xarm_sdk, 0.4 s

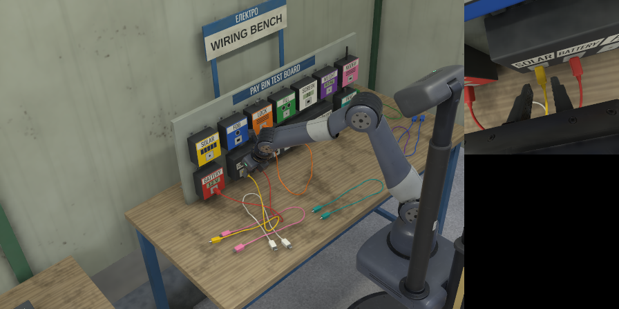R 597 252 78, 50 2 -86, 5 -100 0, 31. Base. Camera -602 1150 1242, 67 -46 -58, -62 -78 -8
arm.set_servo_cartesian([597.1, 251.9, 78.2, 179.8, -30.3, 3.0])
arm.set_gripper_position(237)
base.move(0.0, 0.0, 0.0)

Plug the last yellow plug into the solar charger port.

arm.set_servo_cartesian([526.5, 277.0, 89.5, 179.7, -30.4, 18.0])
